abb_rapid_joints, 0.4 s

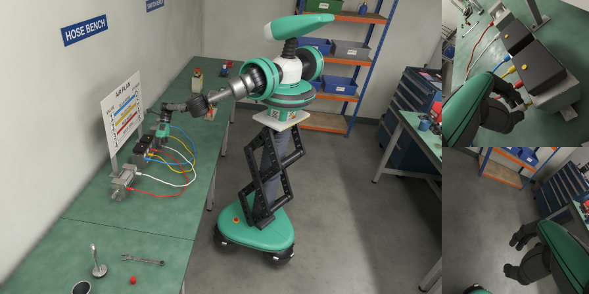R joints 58 56 -85 123 47 -115 153, 337 -264 171, -1 0 -100, 4 -100 0, 32, tips 15 23 125, 24 70 125, 6 70 125, -10 40 66, -21 39 60. L joints 47 54 -69 66 52 -92 143, 419 496 63, 6 -5 -100, 61 -79 7, 7, tips 15 -35 124, 24 -56 126, 7 -57 126, -10 -43 56, -22 -42 51. Torso joints 401. Base. Camera -775 1231 992, 58 -60 -56, -69 -72 6
T_ROB_R: MoveAbsJ [58.4,56.3,-85.1,122.7,47.4,-115.1,153.1], vmax, fine, tool0;
T_ROB_R: g_MoveTo 32.0;
T_ROB_R: Set_thumb [15.3,23.4,124.6];
T_ROB_R: Set_index [23.9,70.5,125.1];
T_ROB_R: Set_middle [6.3,70.4,124.9];
T_ROB_R: Set_ring [-9.7,40.0,65.7];
T_ROB_R: Set_little [-21.3,39.4,59.7];
T_ROB_L: MoveAbsJ [47.3,54.2,-68.6,66.3,51.6,-92.1,143.2], vmax, fine, tool0;
T_ROB_L: g_MoveTo 7.2;
T_ROB_L: Set_thumb [14.6,-34.6,123.6];
T_ROB_L: Set_index [23.7,-56.5,125.6];
T_ROB_L: Set_middle [6.7,-57.0,125.6];
T_ROB_L: Set_ring [-10.4,-42.9,56.0];
T_ROB_L: Set_little [-21.9,-41.6,51.2];
Set_torso [401.2];
Set_base [0.0,0.0,0.0];

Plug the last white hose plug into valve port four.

T_ROB_R: Set_thumb [15.1,22.9,124.4];
T_ROB_R: Set_index [23.9,70.4,125.1];
T_ROB_R: Set_middle [6.3,70.8,124.9];
T_ROB_R: Set_ring [-9.7,39.9,65.7];
T_ROB_R: Set_little [-21.1,39.4,59.8];
T_ROB_L: MoveAbsJ [47.6,53.6,-68.7,65.3,51.0,-92.0,143.0], vmax, fine, tool0;
T_ROB_L: g_MoveTo 0.0;
T_ROB_L: Set_thumb [24.9,-87.6,84.0];
T_ROB_L: Set_index [16.5,-25.9,108.1];
T_ROB_L: Set_middle [3.6,-26.5,104.1];
T_ROB_L: Set_ring [-10.6,-43.2,55.7];
T_ROB_L: Set_little [-21.5,-41.6,51.3];
Set_base [0.0,-0.1,0.0];
